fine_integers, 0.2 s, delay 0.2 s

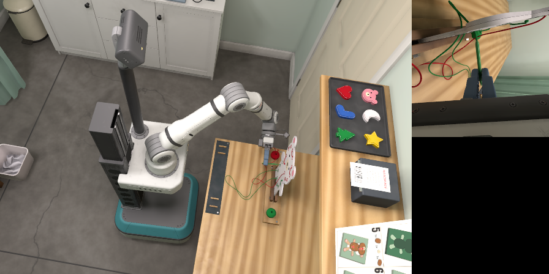R 558 52 129, 1 -92 -39, -14 -39 91, 5. Base. Camera 239 -630 1615, 1 47 -89, 99 11 7
55842,5152,12854,19695,-1268,992,502,0,0,0

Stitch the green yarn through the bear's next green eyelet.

55959,6884,16440,17592,-505,-332,643,4,-5,4
